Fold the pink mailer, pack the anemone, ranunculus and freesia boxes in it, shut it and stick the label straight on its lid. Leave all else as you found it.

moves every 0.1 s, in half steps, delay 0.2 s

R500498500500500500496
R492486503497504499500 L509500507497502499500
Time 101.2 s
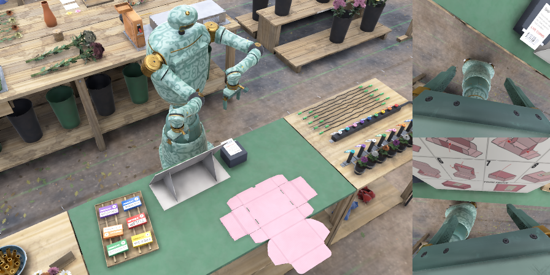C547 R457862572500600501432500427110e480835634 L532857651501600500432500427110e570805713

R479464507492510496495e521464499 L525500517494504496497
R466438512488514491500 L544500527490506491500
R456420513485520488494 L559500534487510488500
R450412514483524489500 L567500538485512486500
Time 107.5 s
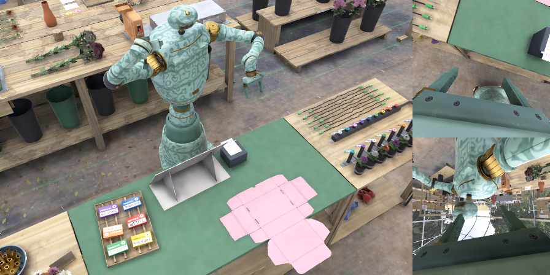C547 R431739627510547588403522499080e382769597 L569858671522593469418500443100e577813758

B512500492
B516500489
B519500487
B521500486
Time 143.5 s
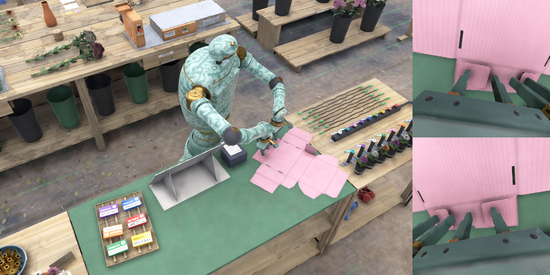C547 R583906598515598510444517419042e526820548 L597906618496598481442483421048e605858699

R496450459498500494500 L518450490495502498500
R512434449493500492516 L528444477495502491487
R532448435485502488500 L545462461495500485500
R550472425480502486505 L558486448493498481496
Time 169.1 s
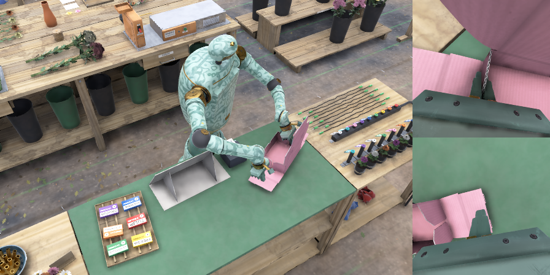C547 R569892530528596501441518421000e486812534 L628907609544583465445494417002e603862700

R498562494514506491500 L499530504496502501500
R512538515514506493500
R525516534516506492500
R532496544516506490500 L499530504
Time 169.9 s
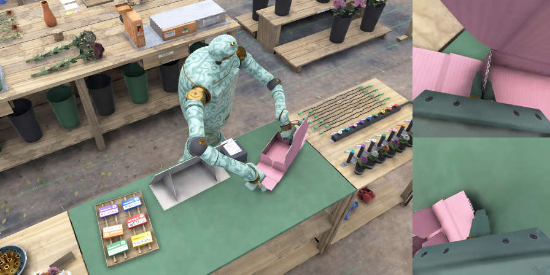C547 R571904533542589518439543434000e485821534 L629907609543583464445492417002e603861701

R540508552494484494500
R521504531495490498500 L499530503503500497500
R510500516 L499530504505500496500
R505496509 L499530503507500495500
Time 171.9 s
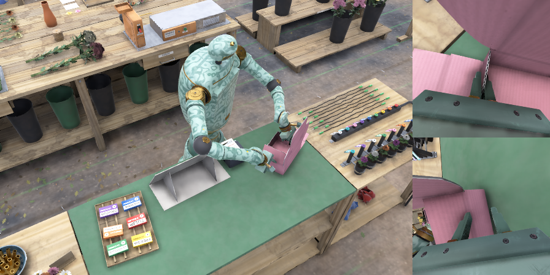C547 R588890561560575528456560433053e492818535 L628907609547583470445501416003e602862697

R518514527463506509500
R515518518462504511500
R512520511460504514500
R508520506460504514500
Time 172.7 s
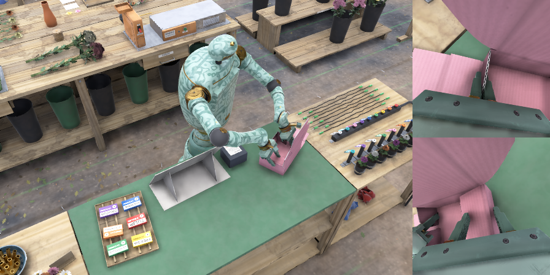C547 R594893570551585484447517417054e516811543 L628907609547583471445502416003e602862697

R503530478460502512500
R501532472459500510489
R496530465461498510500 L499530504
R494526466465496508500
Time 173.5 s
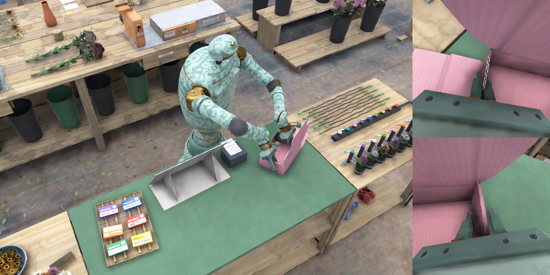C547 R593901563542572445449469420036e535810556 L628907609547583471445502416003e602862697

R500504487499502503485
hold
hold
R498502488
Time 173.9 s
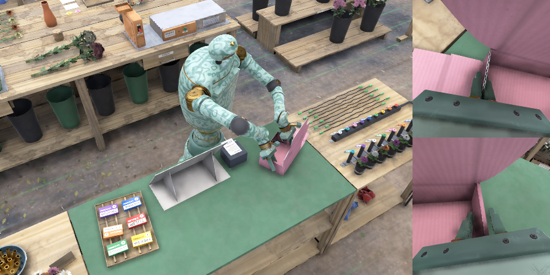C547 R593902563542572444449467420026e535810556 L628907609547583471445502416003e602862697

R498502488496502501493
hold
hold
R498502488494504502500
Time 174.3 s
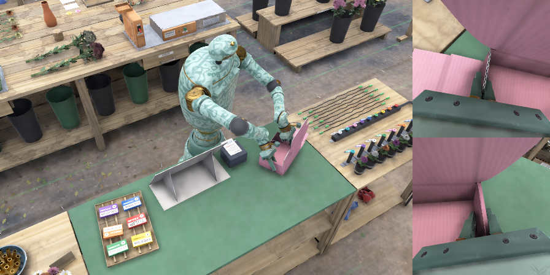C547 R593902562542572445450469420025e534810556 L628907609547583470445502416003e602862697

hold
R499504490
R502508493
hold
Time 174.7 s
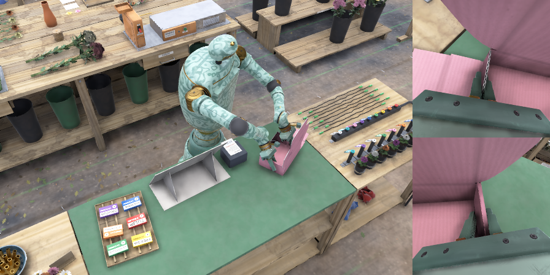C547 R593902562542572445450468420025e535810556 L628907609547583470445502416003e602862697

hold
hold
R500510494494502502510
R499512492
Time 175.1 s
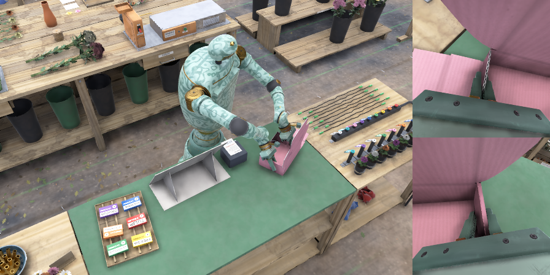C547 R593902562542572445449468420025e535810556 L628907609547583470445502416003e602862697

R501514491
R502518493
R502522493
R502522493497502499491
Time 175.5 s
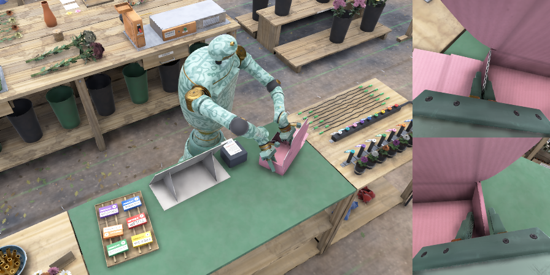C547 R593902562541572444449467420035e535811557 L628907609547583471445502416003e602861697

hold
hold
R503518490495502498506
hold
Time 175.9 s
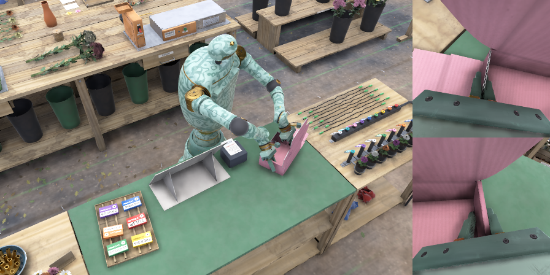C547 R592903562540573445450467420028e535811556 L628907609547583471445502416003e602861697

R504518492
R504520492
R503526490
hold
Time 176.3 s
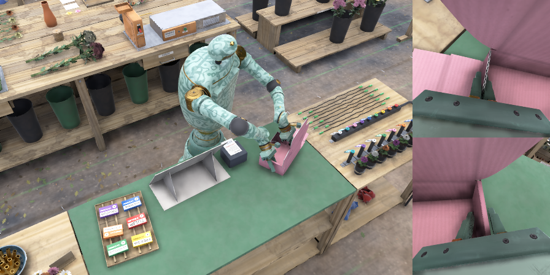C547 R592903562539573445450467420034e535811557 L628907609547583471445502416003e602861697

hold
hold
R503516490494502494506
R503504497500500500500 L503504497500500500500
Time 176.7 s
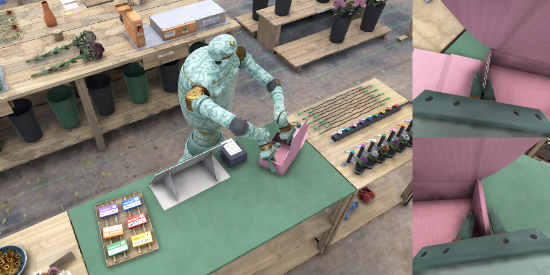C547 R592903562539574445450467420034e535811556 L628907609547583471445502416003e602861697

hold
hold
hold
R501504497497500497494
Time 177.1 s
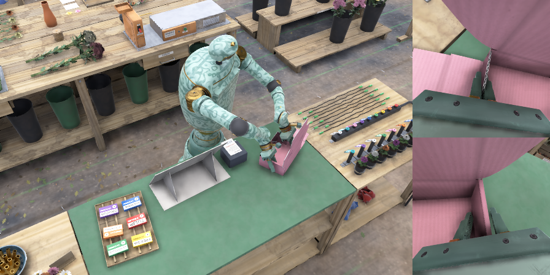C547 R593903563538576446451467419040e535811556 L628907608546583470445501416002e602862697

hold
hold
R500498494496502495518 L501508502503500497500
R499490492494502494500 L501514502505500496500
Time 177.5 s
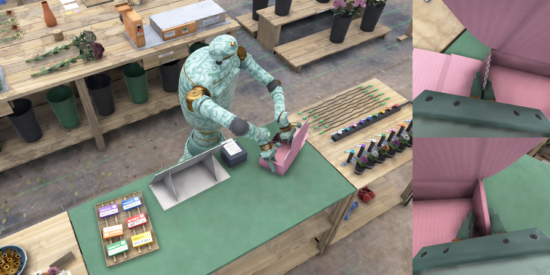C547 R593903563539575446451467419034e535811556 L628907608546583470445501416002e602862697

R499484492491502493500 L499518503507500495500
R499484492493502492500 L499520503
R502490493 L499522503
hold
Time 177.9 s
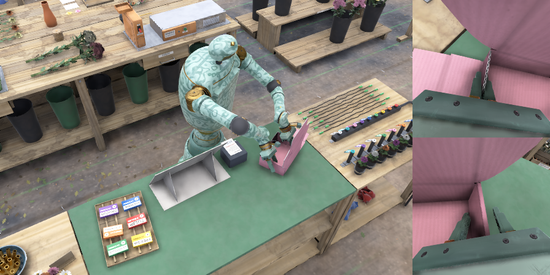C547 R593901562541571443449466421053e535809557 L628907608547583471445502416003e602862697

R501500497
hold
R501502497498500501540
hold
hold
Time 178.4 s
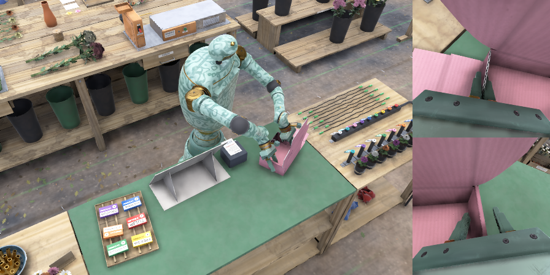C547 R593900561542570442448466422053e535809557 L628907608547583471445502416003e602862697

hold
hold
hold
R505508507503500501474
R507512513503500503460
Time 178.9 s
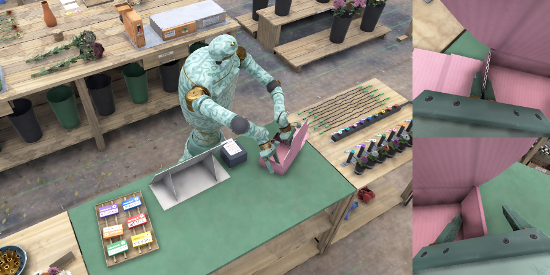C547 R593900561542569441448465422093e536809557 L628907608547583471445502416003e602862697

R505510507501500504460
R499506498501500502468
R495502491
R495500491
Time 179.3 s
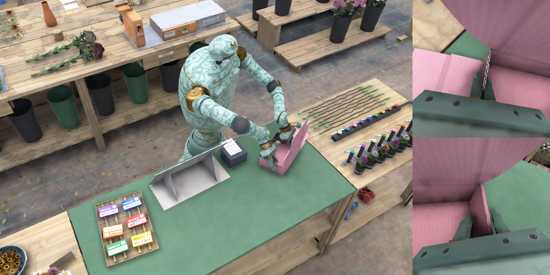C547 R593901562541571442448466421027e536810558 L628907608547583471445502416003e602862696

hold
hold
R497500492499502503496
hold
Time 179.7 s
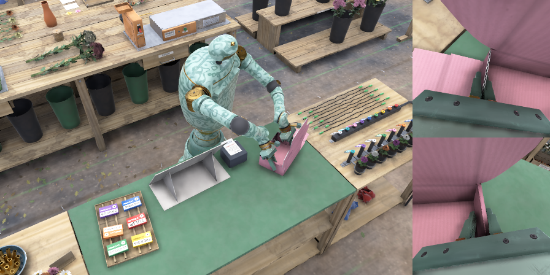C547 R593901562542571444449467420025e535809557 L628907608547583471445502416003e602862696

hold
R497500492496502501500
hold
R497502492496502501507
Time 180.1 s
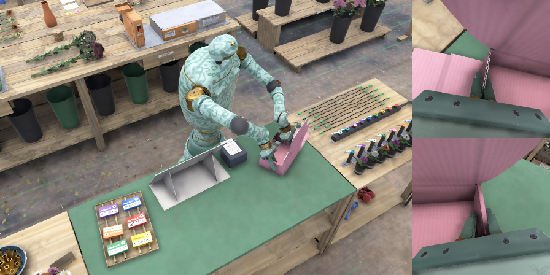C547 R593901562542572444449467420024e535809556 L628907608547583471445502416003e602862696

R497510491
R497514491
hold
R496516489497504503510
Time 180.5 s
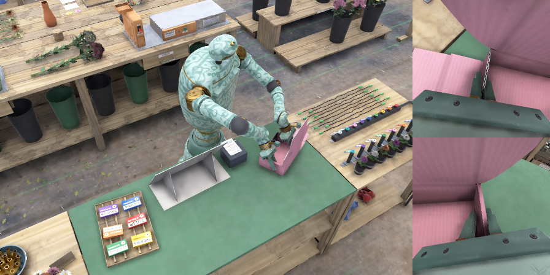C547 R593901562542571444449467420024e535810556 L628907608547583471445502416003e602862696

R496520489
R499516492
R501520491
R502522493
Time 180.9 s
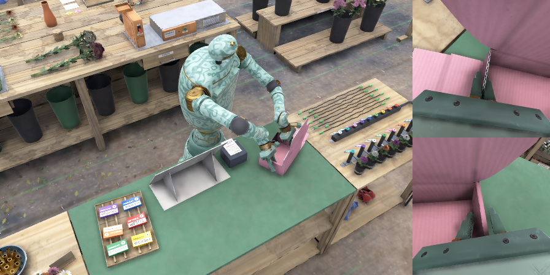C547 R592902562540572443448466421035e535810557 L628907608547583471445502416003e602862696

R502520493497500499491
hold
hold
hold
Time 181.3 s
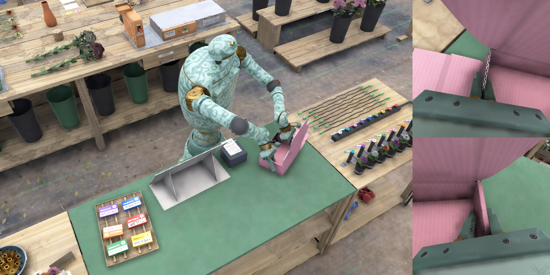C547 R592903562540573444449467421028e535811557 L628907608547583471445502416003e602862696

hold
R500518489495500498506
hold
hold
hold
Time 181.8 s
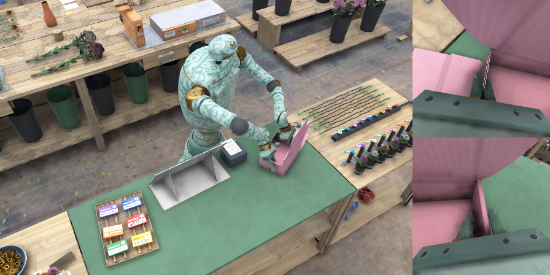C547 R592903562540573444449467421034e535811557 L628907608547583471445502416003e602862696

R500518489
R500520489
R500522487
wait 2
R504522492
R506522494
R507522495
